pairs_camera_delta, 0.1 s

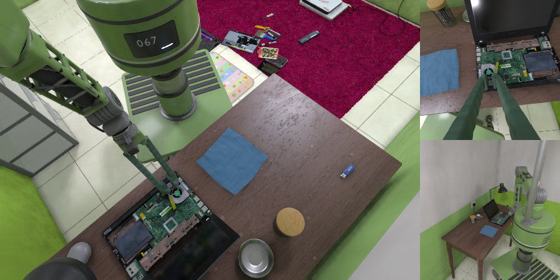R -135 140 796, 41 70 59, -73 64 -24, 12. Camera 803, -9 -44 -89

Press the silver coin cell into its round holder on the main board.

position x=+0 y=+0 z=-1 grip=-12
